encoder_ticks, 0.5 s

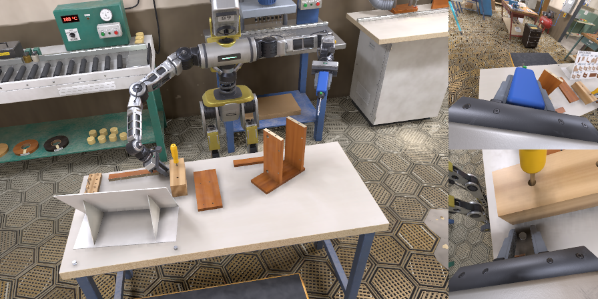R joints 61 60 -92 55 -48 67 -112, 441 -401 18, 2 57 -82, 100 -4 0, 29. L joints 92 90 -77 114 -82 38 -2, 502 338 405, 82 -40 -41, -44 -90 0, 42. Torso joints 464. Base. Camera 1838 -266 1194, -78 9 -62, 17 98 -7
2738,2736,1001,2674,1502,2814,777,29,3090,3073,1173,3347,1113,2475,2029,42,464,0,0,2048

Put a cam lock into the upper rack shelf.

2753,2753,1002,2699,1493,2820,794,0,3091,3075,1174,3348,1114,2474,2029,32,464,0,0,2048
